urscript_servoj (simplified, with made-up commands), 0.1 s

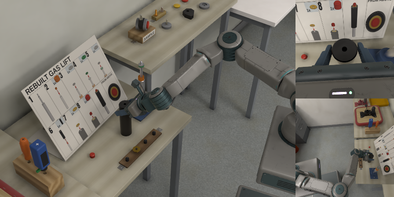R joints 33 84 73 99 38 -67 94, 750 76 138, 78 -14 -61, -16 -99 2, 61. Torso joints 520. Camera 167 1239 1355, 28 -69 -67, -93 -38 0
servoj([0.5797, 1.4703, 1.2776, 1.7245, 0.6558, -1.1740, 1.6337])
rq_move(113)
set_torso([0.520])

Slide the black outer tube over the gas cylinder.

rq_move(167)
